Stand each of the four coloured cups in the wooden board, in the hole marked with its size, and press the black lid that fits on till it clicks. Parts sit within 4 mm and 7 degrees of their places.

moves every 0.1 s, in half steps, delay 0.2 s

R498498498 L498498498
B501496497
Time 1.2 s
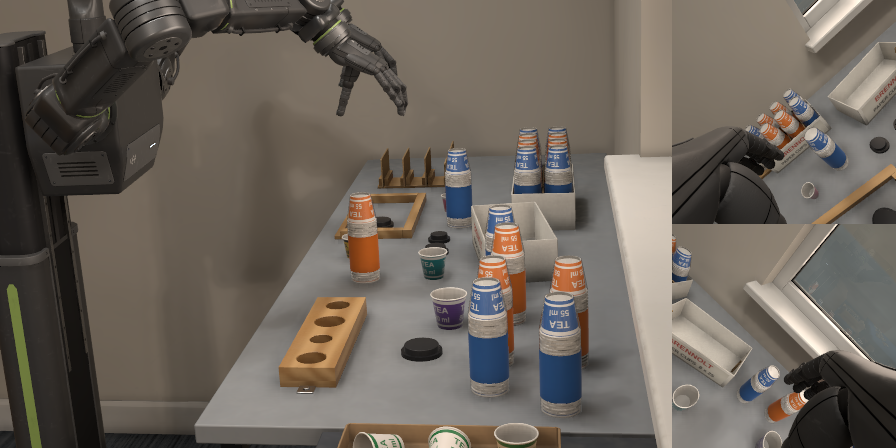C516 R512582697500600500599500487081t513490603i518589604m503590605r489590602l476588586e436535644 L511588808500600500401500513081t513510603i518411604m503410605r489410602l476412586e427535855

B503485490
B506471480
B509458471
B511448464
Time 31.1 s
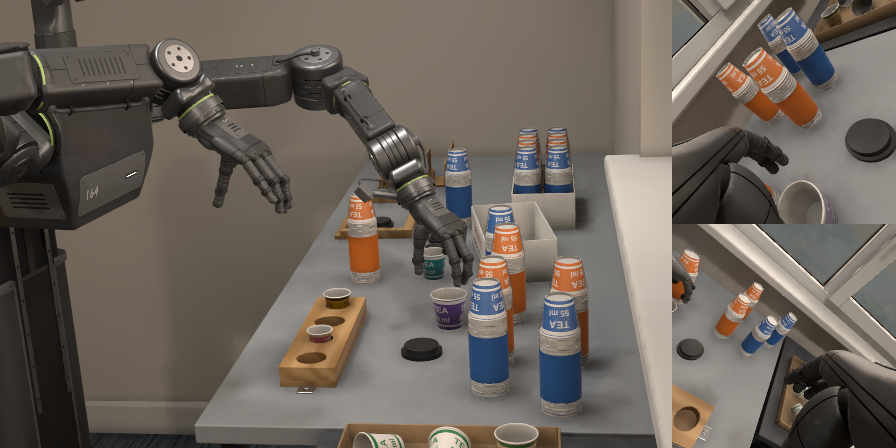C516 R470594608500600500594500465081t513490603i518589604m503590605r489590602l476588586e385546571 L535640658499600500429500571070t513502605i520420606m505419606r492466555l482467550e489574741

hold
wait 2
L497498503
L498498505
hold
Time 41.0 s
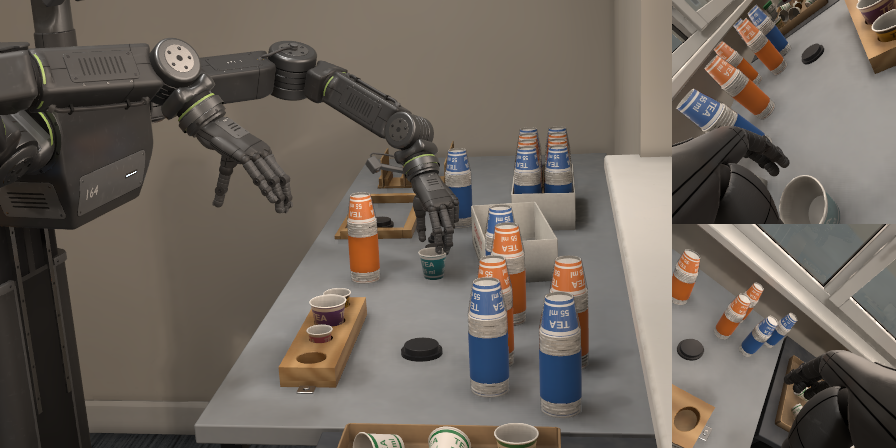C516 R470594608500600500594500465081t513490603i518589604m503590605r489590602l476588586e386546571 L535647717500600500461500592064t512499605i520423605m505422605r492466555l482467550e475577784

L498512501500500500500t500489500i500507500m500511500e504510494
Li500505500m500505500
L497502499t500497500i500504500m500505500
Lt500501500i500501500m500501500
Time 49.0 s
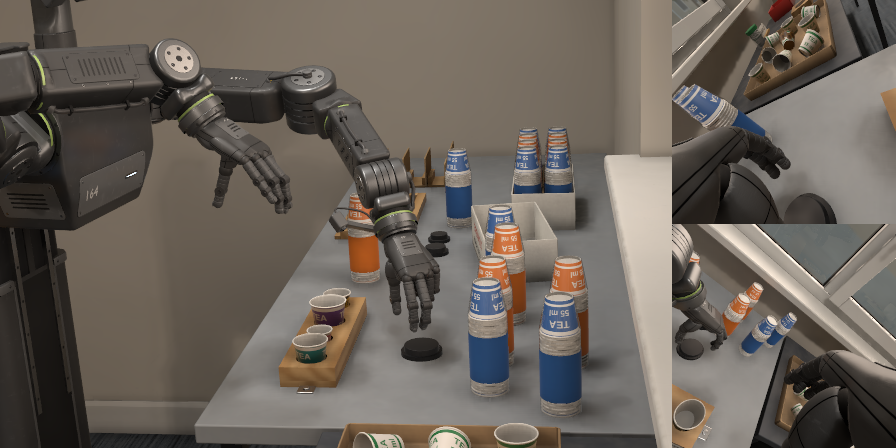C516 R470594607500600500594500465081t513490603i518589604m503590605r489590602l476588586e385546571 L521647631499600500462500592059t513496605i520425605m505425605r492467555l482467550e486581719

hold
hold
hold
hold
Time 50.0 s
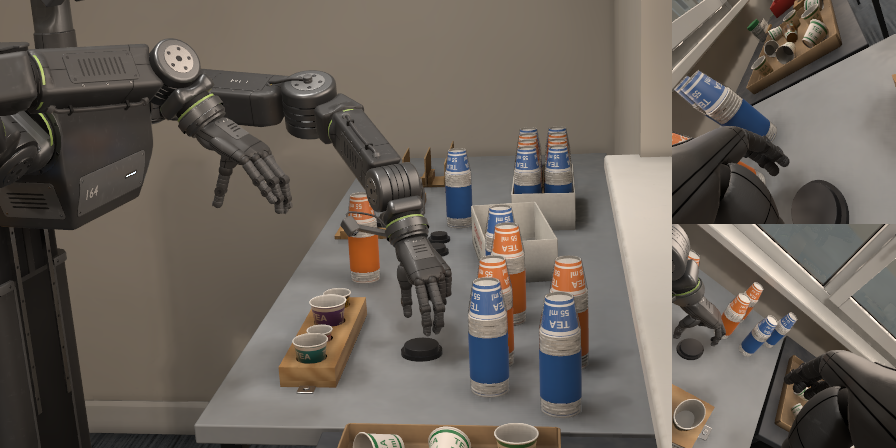C516 R470594607500600500594500465081t513490603i518589604m503590605r489590602l476588586e385546571 L524648633500600500462500592065t513500605i520422605m505422605r492467556l482467550e486582719

L499532503
L499536503t500499500i500502500m500503500
L496534501t500494500i500508500m500508500
L497530503t500490500i500511500m500511500
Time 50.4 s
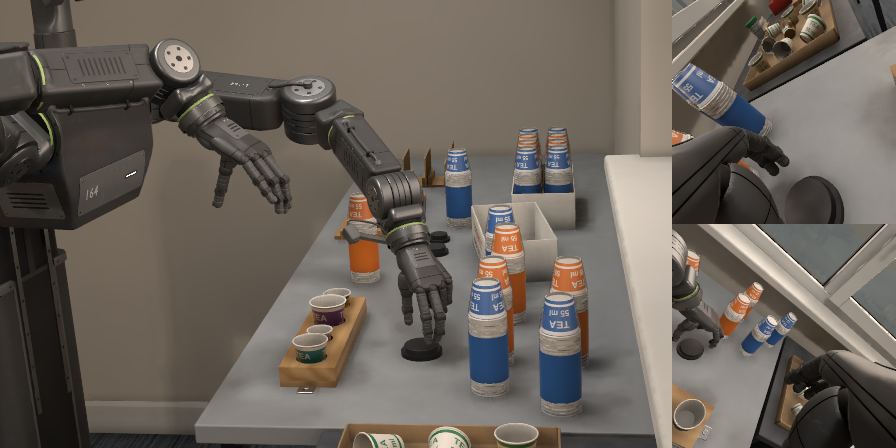C516 R470594607500600500594500465081t513490603i518589604m503590605r489590602l476588586e385546571 L524652633500600500461500592065t513500605i520422605m505422605r492467556l482467550e485584718

L497518503t500490500i500505500m500505500
L499510503t500498500i500504500m500505500
L499504503t500498500i500503500
Li500502500r500500499
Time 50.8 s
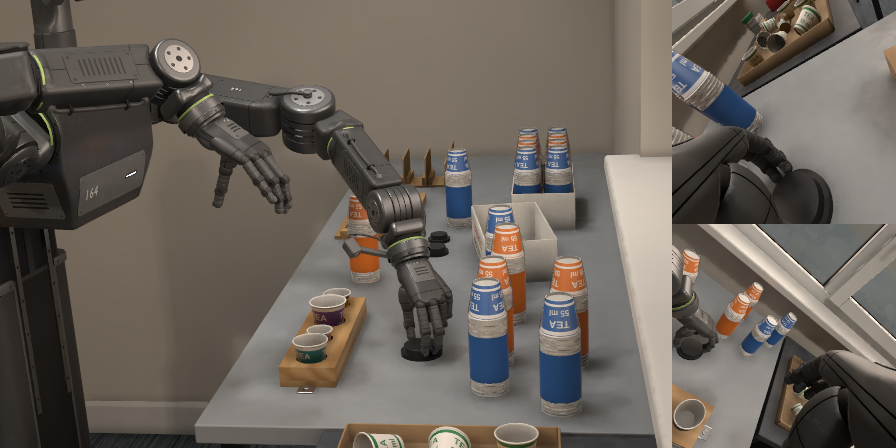C516 R470594607500600500594500465081t513490603i518589604m503590605r489590602l476588586e385546571 L524657633500600500462500592047t513491605i520431606m505431605r492467556l482467550e485588717

Lt500496500i500502500m500501500r500500498l500500498
Lt500495500m500502500r500500497
hold
Lt500495499i500503499r500500498l500500498
Lr500500498
hold
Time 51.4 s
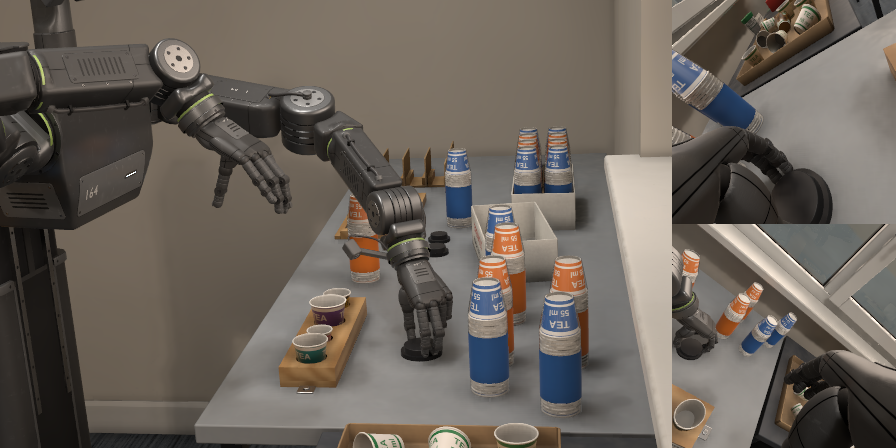C516 R469594607500600500594500465081t513490603i518589604m503590605r489590602l476588586e386546571 L524657633500600500461500592046t513491605i520433605m505432605r492467552l482467547e484588717

L497488503
L495470504r499499499
L485446510497498499500e513456523
L467428521498496501500e517428539
Re503498501 L446420533500492500500e518412553
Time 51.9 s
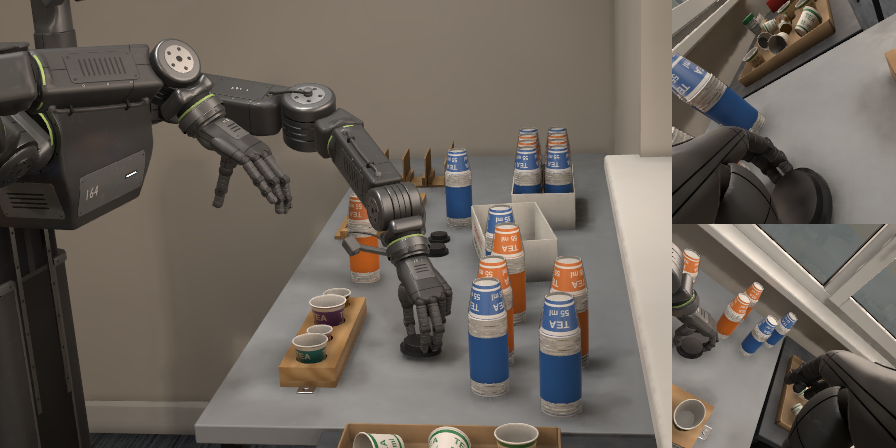C516 R470594607500600500594500465081t513490603i518589604m503590605r489590602l476588586e386546571 L524655633500600500461500592046t513491604i520433605m505432606r492466551l482467546e485587718

L429424544500492500500e513412561
L415432552500490500500e507416564
L406444557501490502500
L400458557501490502500
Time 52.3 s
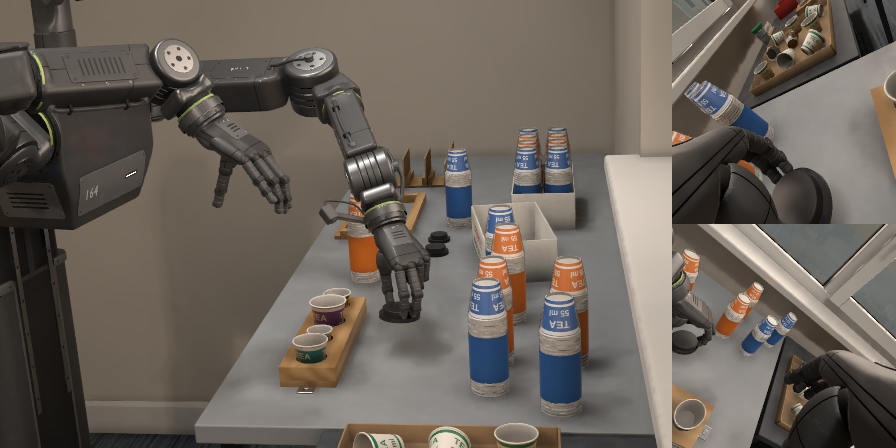C516 R469594607500600500594500465081t513490603i518589604m503590605r489590602l476588586e385545571 L515642638501600499458501591046t513491604i520433605m505432606r491466551l482467546e488574726

L398474558501490502500
L407488553501492502500
L421500545501492502500
L444504532e500500522
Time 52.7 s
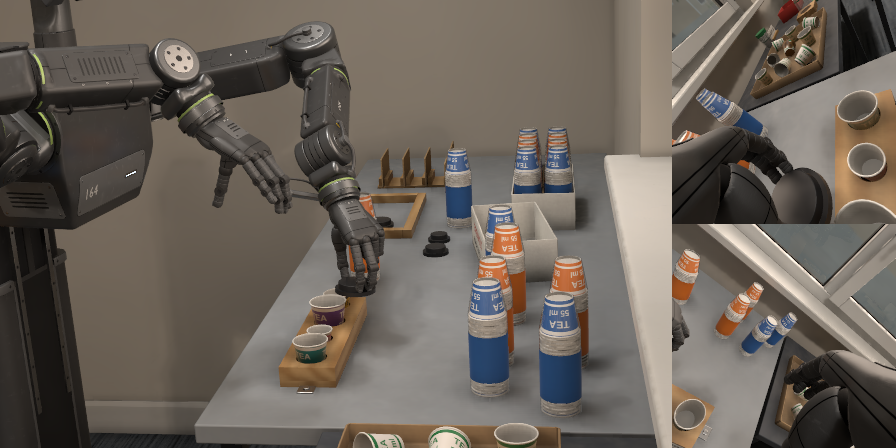C516 R469594607500600500594500465081t513490603i518589604m503590605r489590602l476588586e385545571 L499636647501600499452501588046t513491604i520433605m505432606r491466551l482467546e488564737

L467504519
Lt501495500i499502500m500503499l501499499
hold
hold
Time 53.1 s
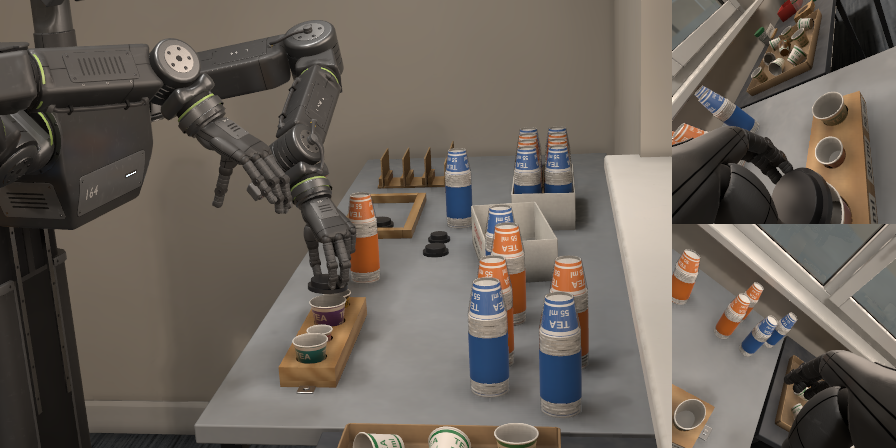C516 R470594608500600500594500465081t513490603i518589604m503590605r489590602l476588586e386545571 L491636652501600499450501587046t513491604i520433605m505432606r491466551l482467546e488564742

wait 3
L499500503
hold
hold
L498510501
L498520501
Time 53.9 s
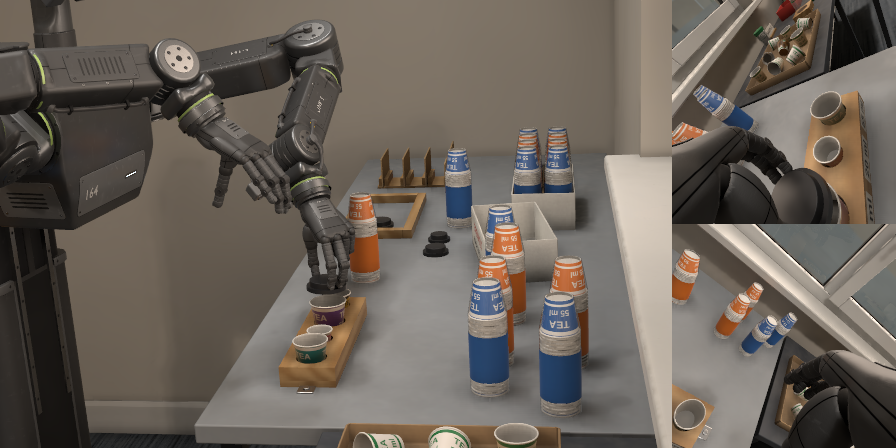C516 R470594607500600500594500465081t513490603i518589604m503590605r489590602l476588586e386545571 L490637652500600500450500587046t513491604i520433605m505433605r491466550l482466545e488564742

L500526500
L500526500
L498524501
L498520501
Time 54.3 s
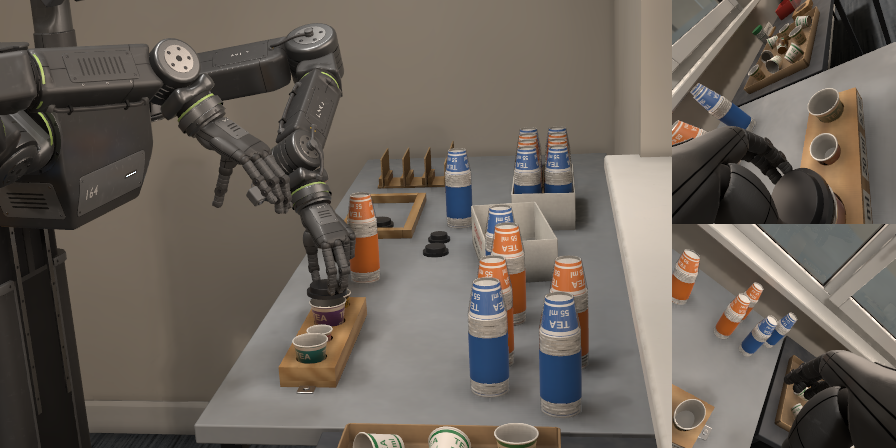C516 R470594607500600500594500465081t513490603i518589604m503590605r489590602l476588586e386545571 L490639652500600500450500587046t513491604i520433605m505433605r491466550l482466545e488566742

L499520503t499495500
L499522503
L499526503
L499530503
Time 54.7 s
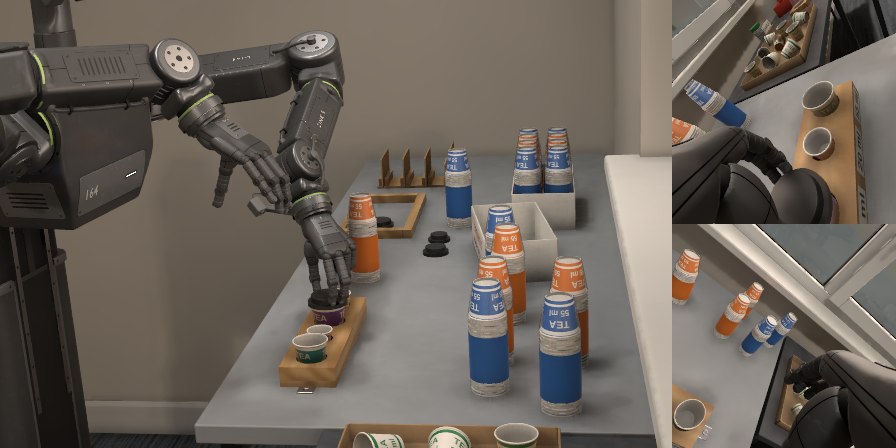C516 R470594608500600500594500465081t513490603i518589604m503590605r489590602l476588586e386545571 L490643652500600500450500587046t513491604i520433605m505433605r491466550l482466545e488568741

L499530503
hold
hold
hold
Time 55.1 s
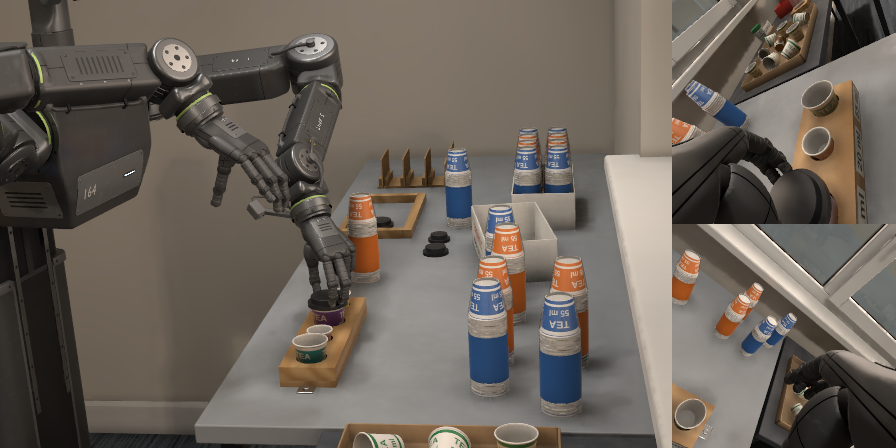C516 R469593608500600500594500465081t513490603i518589604m503590605r489590602l476588586e386545571 L490644651501600499450502587046t512492604i519433605m505434603r491466550l482466545e489570741

L500516504
L500504504t500495500e499492498
L500502504t500499500i500501500m500501500
L500500504t500501500i500499500m500500499
Lt500502500m500498500
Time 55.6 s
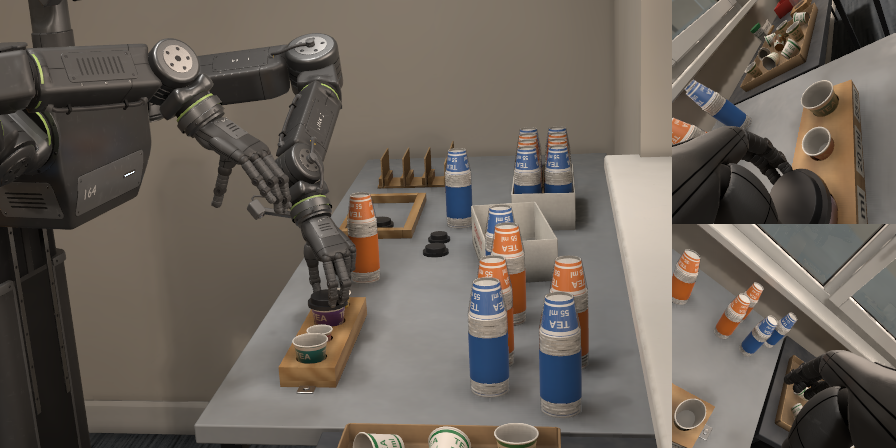C516 R469594608500600500594500465081t513490603i518589604m503590605r489590602l476588586e386546571 L490644651501600499450501587046t512492604i519433605m505434604r491466550l482466545e489569741

Lt500502500i500497500
Lt500503500i500497500m500497500
Lt500505500i500493500m500494500r500500501l500500501
Lt500505500i500492500m500492501r500500502l500501502
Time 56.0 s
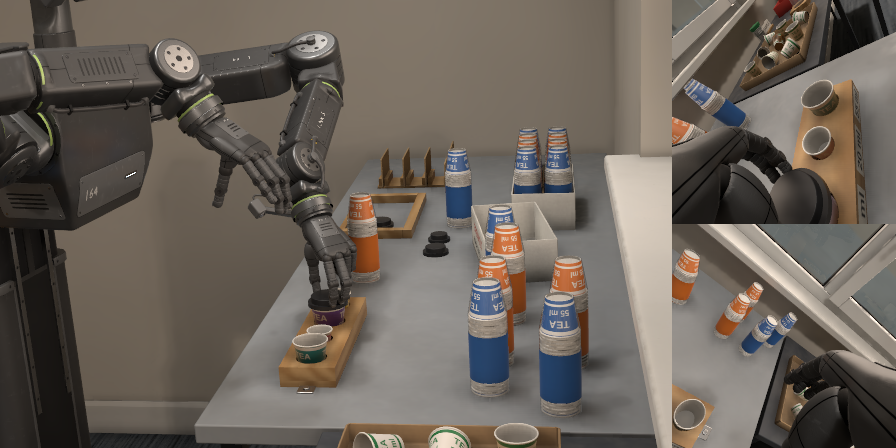C516 R470594607500600500594500465081t513490603i518589604m503590605r489590602l476588586e386546571 L490643652500600500450500587049t513494604i520432605m505432603r491466550l482466545e488568741

Lt500502501i500492501m500493502r500501503
Lt500499501i500497501l501501502
Lt500498500i500501500r500500502l501501502
Lm500501500r500500502l500500501
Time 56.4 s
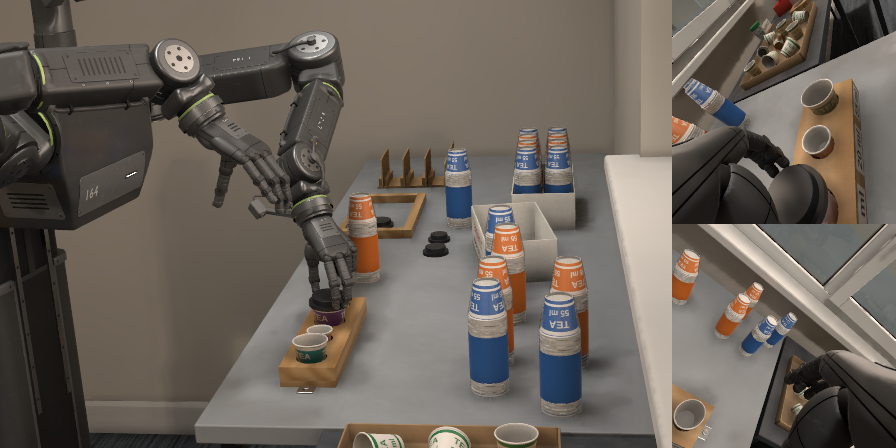C516 R470594607500600500594500465081t513490603i518589604m503590605r489590602l476588586e386546571 L491644652500600500450500587063t513499605i520423605m505424605r491466553l482467547e488568741

L499494503l500500502
L499478503
L503460507500498500500t500497500i500504500m500503500r500500501
L520452524500496500500t500494500i500506500m500505500
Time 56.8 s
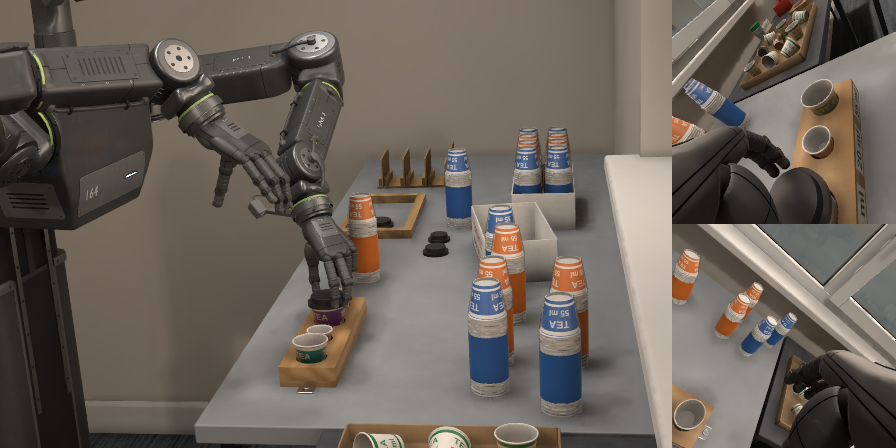C516 R470594607500600500594500465081t513490603i518589604m503590605r489590602l476588586e385546571 L491643652500600500450500587060t513497604i520425605m505424605r491467555l482467549e488568741

L539454547500494500500
L560462573500494500500t500497500i500502500m500501500e488468569
L575468591500492500500t500495500i500503500m500503500r500499498l500500498
L580476604500492500500t500498500i500501500m500501500r500499500l501500500
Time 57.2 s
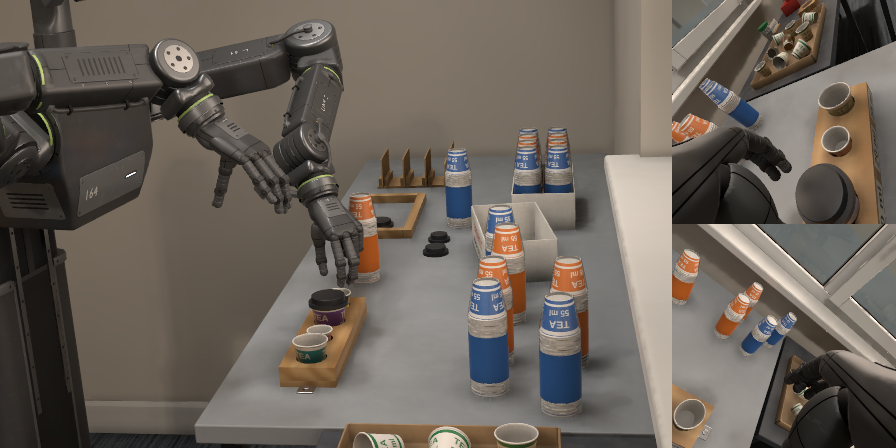C516 R469594607500600500594500465081t513490603i518589604m503590605r489590602l476588586e385546571 L495636656500600500448500585050t513492604i519430605m505428605r491467556l482467550e488564745

L581486612500492500500t500501500i501500500m501502500
L577498616500492500500t500502500r500500501l500500501e473496585
L573508618500492500500i500499500e471514586
L567516620e468528585
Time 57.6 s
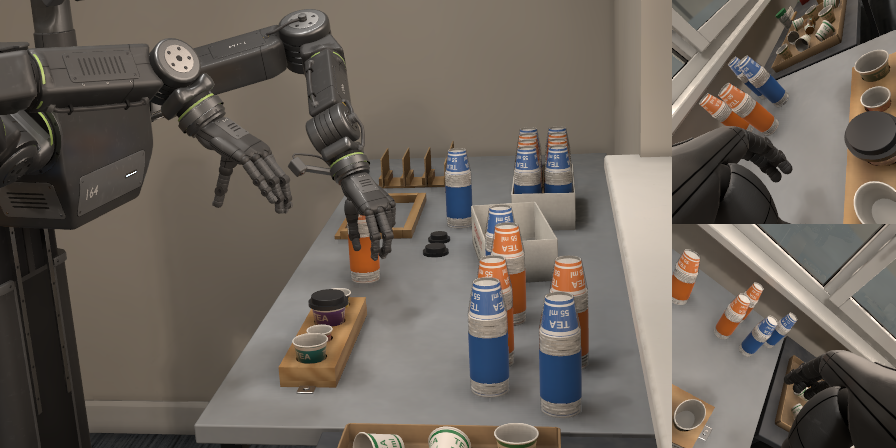C516 R470594608500600500594500465081t513490603i518589604m503590605r489590602l476588586e385545571 L508632674500600499444500583047t513490604i520431605m505430605r492466555l483467550e484561761

L562520622502494499500e467538581
L556524624502494499500e463534576
L550524626502492499500e459538573
L547524630500492500500
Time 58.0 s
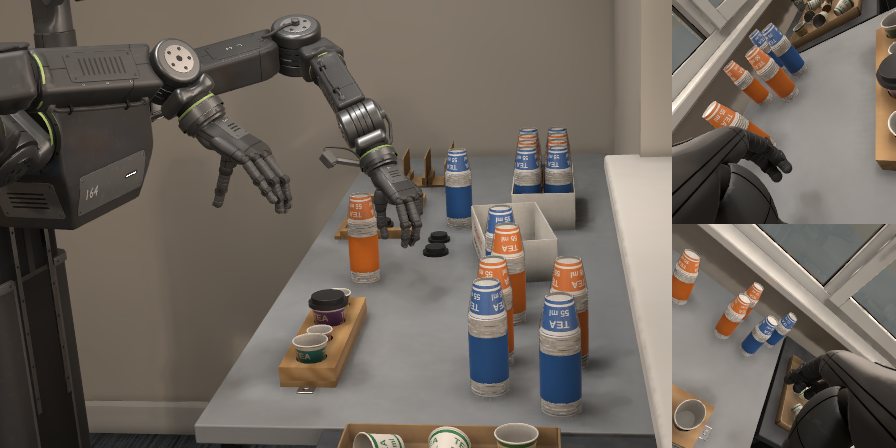C516 R470594608500600500594500465081t513490603i518589604m503590605r489590602l476588586e385546571 L520635694500600499441500581048t513491604i520431605m506430605r492466556l482467550e479564776

L544522631500492500500
L540520632500494500500
L535518632502494499500
L532520633502494499500
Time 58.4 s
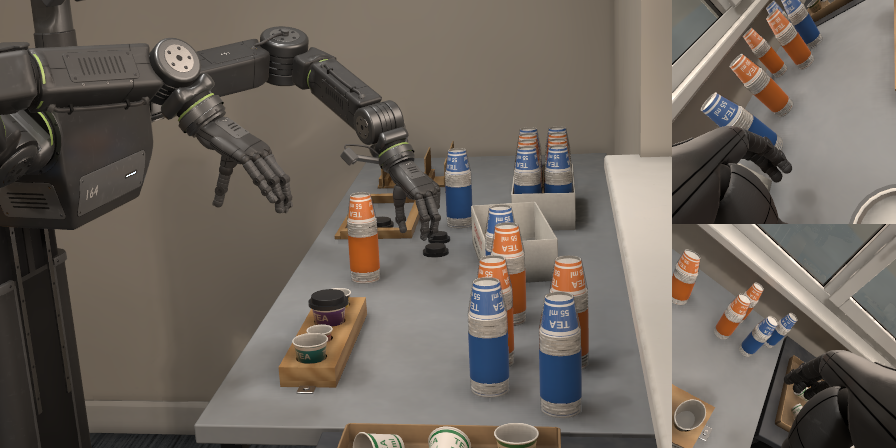C516 R470594608500600500594500465081t513490603i518589604m503590605r489590602l476588586e385546571 L528639716500600499438500578048t513491604i520431605m506430605r492466556l482467550e471570788

L529520632502492499500
L527522633502492499500
L525522634500492500500
L525524632500492500500
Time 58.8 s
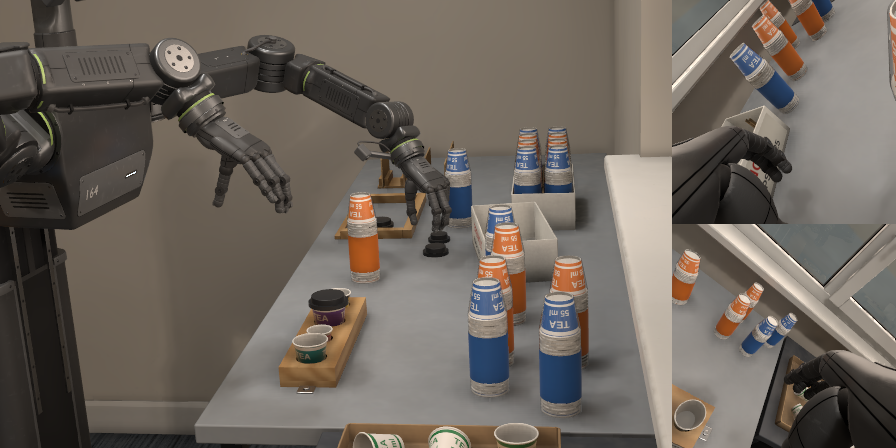C516 R470594608500600500594500465081t513490603i518589604m503590605r489590602l476588586e386546571 L534643738500600499434500576048t513491604i520431605m506430605r492466556l482467550e463574797

L525522627502492499500e483510513
L525520610502492499500e497504503
L521516588502492499500
L514508554
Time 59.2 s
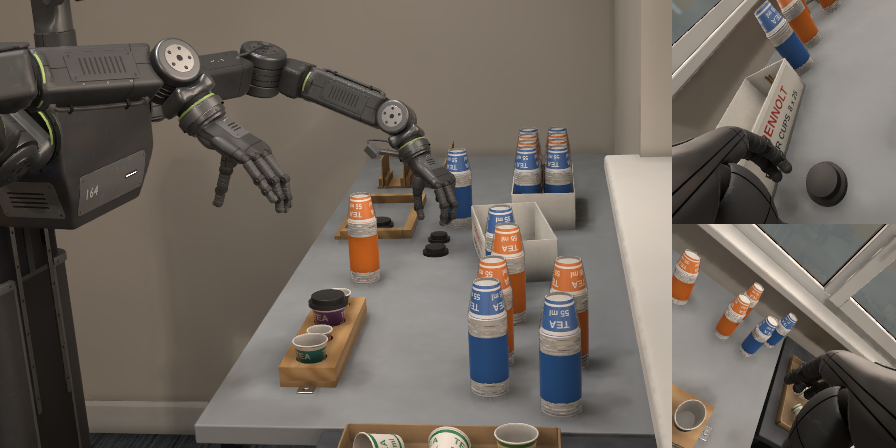C516 R470593608500600500594500465081t513490603i518589604m503590605r489590602l476588586e386545571 L539647761499600499431500572048t513491604i520431605m506430605r492466556l482467550e459577801

hold
hold
L498498501
hold
